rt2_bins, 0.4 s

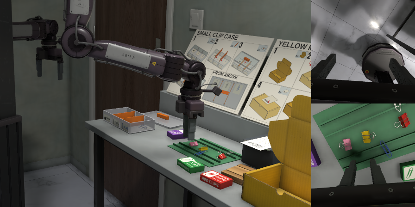R 262 -486 854, 0 0 -100, -66 -75 0, 28. L 432 279 932, 0 0 -100, 0 -100 0, 110. Base. Camera -912 -1031 1274, 84 48 -24, 50 -86 4

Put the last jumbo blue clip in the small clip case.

0 110 90 122 129 128 177 191 128 128 128 128 128 128 0 128 128 128
